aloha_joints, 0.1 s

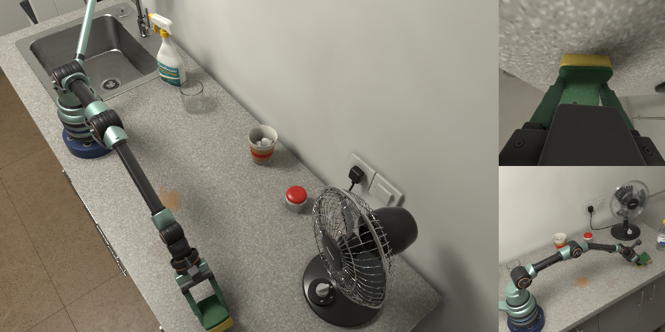R joints 46 78 42 16 -169, 510 -528 29, 49 -50 -71, 80 59 13, 52. Camera 633 -862 1081, -7 60 -79, 99 14 1
[0.803, 1.365, 0.728, 0.272, -2.952, 0.65]

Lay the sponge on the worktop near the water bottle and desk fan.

[0.804, 1.395, 0.697, 0.267, -2.963, 0.63]
